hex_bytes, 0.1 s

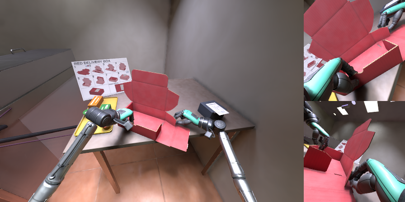R 148 438 434, -66 70 28, -48 -68 56, 0, tips 15 42 123, 24 50 125, 6 50 125, -10 41 60, -22 40 54. L -106 414 376, 8 98 17, -37 19 -91, 0, tips 15 -40 124, 24 -51 126, 6 -52 125, -10 -43 56, -22 -41 51. Base. Head -10 26. Camera 1286, 2 56 83, 100 -3 0

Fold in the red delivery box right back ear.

86E8008267F07A1801FFF800800800800800800800800800800800800800800800800800800800800800FE9800800800800800800800800800800800800800800800800800800800800
